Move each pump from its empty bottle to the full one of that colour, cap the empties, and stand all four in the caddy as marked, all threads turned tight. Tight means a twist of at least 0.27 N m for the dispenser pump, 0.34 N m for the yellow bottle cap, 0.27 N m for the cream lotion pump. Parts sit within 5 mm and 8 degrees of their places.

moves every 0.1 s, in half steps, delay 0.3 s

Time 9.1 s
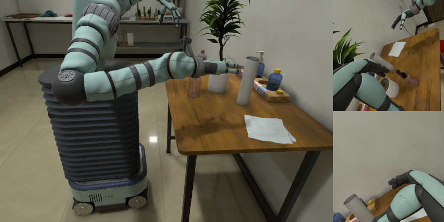C530 R550558426547522585587501451080t513490603i518589604m503590605e441558371 L502537508499600500417500556081t513510603i520411604m505411605e483489597

R499538502e502542501 L497538503e515540500
R497536503e501544503 L499540502499500502500e517544501
R497532503e501542503 L505548502500502504500e523552503
R497532501e501540503 L511556505499500506500e529562504
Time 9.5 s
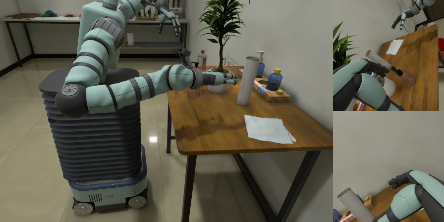C530 R550567426547522585587501451080t513490603i518589604m503590605e441568371 L502546508499600500417500556081t513510603i520411604m505411605e487498596

R497532501e501538503 L513558506499500508500e530566507
R497526503e502536501 L514554504499500508500e528564506
R496520500e503532499 L512546503498500505500e524558504
R496512500501500498500e502526501 L507534503e518544504
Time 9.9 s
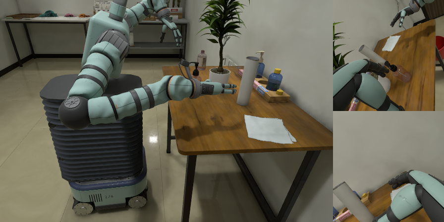C530 R550575426547522585587501451080t513490603i518589604m503590605e441577372 L504559509494600499418496556081t513510603i520411604m505411605e492510597

Re502516501 L501518503499500502500e513526501
hold
R495498502501500498500
hold
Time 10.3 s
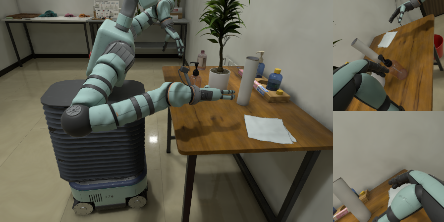C530 R550578426548521585587501451080t513490603i518589604m503590605e441582372 L506566509492600498418494556081t513510603i520411604m505411605e496519598

hold
R500500500
L505498498503500499500t500497501i500506501m500504500
L520494485510498493500t500491501i500512501m500509500
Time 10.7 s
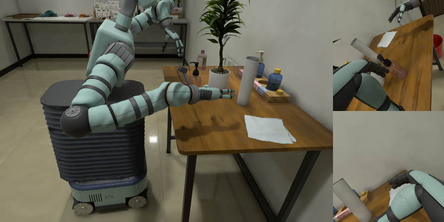C530 R549578426548521585587500451080t513490603i518589604m503590605e440582372 L506566509491600498418494556081t513510603i520411604m505411605e496519598

L536492472514496489500t500489501i500514501m500512500
L548492460517494486500t500488500i500511500m500512500
L556492453521492483500t500490500i500504500m500510500
L555492446522494481500t500496500i500503500m500505500
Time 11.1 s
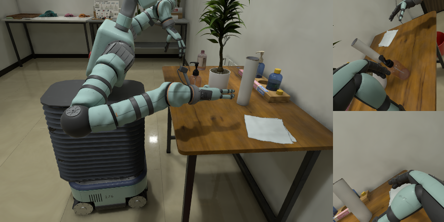C530 R549578426548521585587500451080t513490603i518589604m503590605e440582372 L511566506495600505417494555069t513502605i520423606m505419605e498517592

L550494441522494479500t500497500i500501500m500501500
L540498444522494481500t501483499i500509500m500507499
L533500447518494484500t500498500i500501500m500502500
L526504452515496485500
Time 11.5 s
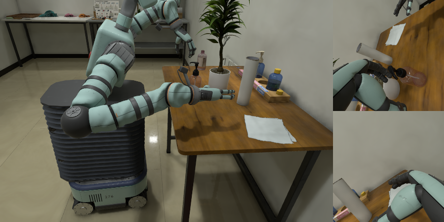C530 R549578426548521585587500451080t513490603i518589604m503590605e440582372 L524565494507597522413495549054t513494605i520428606m505428605e502511571

L518508460512496488500
L513510466509496489500
L509510475509498491500
L503504488
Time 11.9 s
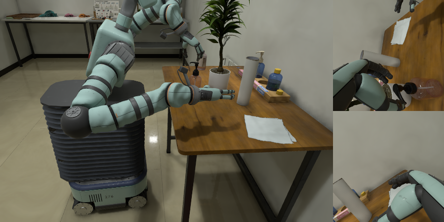C530 R549578425548521585587500451080t513490603i518589604m503590605e440582372 L530566484515593535411498545049t513491605i520430606m505430605e501509553

hold
hold
hold
Re504488495
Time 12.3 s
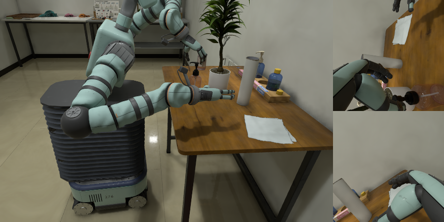C530 R549578425548521585587500451080t513490603i518589604m503590605e440582372 L532567480519590539410499544050t513492605i520429606m505430605e501510547

Re504460486
Re506442483
Re508446486
Re509452489
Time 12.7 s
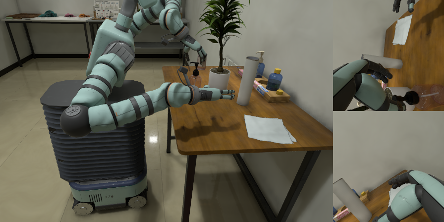C530 R549578425548521585587500451080t513490603i518589604m503590605e440578371 L532567480519590538410500544050t513492605i520429606m505430605e501510547

Re508464492
Re507472494
Re507470494
hold
